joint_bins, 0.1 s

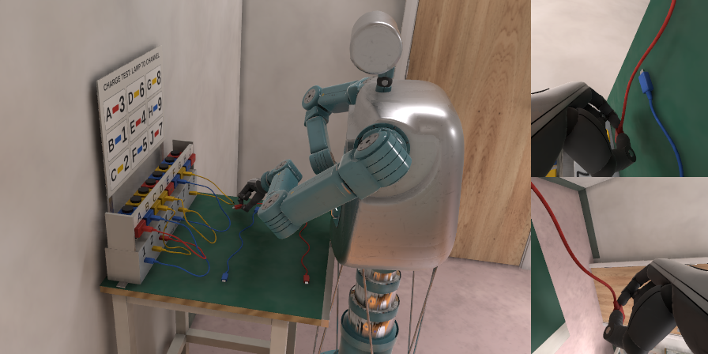R joints 70 51 -124 139 64 -113 168, 128 -331 34, -55 -14 -82, 24 -97 1, 4, tips 18 34 106, 18 60 107, 7 45 62. L joints 53 -8 -90 81 -5 -72 21, 445 -152 33, 58 29 -76, -45 89 0, 4, tips 18 -33 106, 18 -59 107, 6 -45 62. Torso joints 317. Base. Camera 155 1277 847, 13 -89 -43, -98 -17 5

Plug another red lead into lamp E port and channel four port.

131 123 125 126 122 125 117 0 128 128 128 128 128 128 128 128 128 130 134 129 138 130 126 125 0 128 128 128 128 128 128 128 128 128 128 128 128 128
